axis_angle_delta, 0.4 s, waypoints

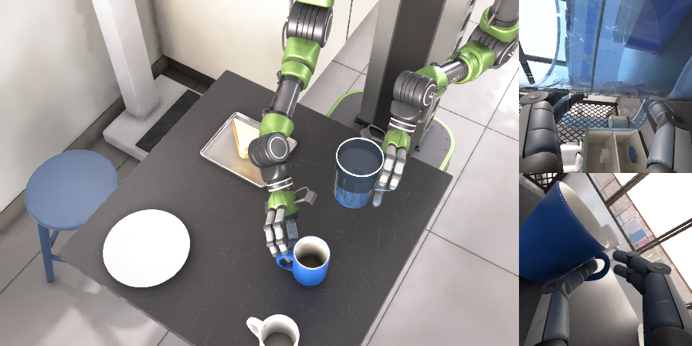R 794 68 77, 85 53 -5, 30 -41 86, 21, tips 0 -19 145, 12 19 146, -12 19 146. L 578 190 147, 96 24 -13, -10 -14 -99, 83, tips 0 62 146, 12 -39 146, -12 -38 146. Camera 1285 346 1212, -46 -32 -83, -54 84 -2

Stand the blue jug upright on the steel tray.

right position: -0.2 0.2 0.0; gripper: 0.7; thumb: 0.0 0.7 0.0; index: 0.0 -0.8 0.0; middle: 0.0 -0.8 0.0
left position: 0.0 0.0 0.2; rotation: -1.00 0.03 0.01 0.9; gripper: 6.8; thumb: 0.0 -2.4 0.2; index: 0.0 1.4 0.0; middle: 0.0 1.1 0.0
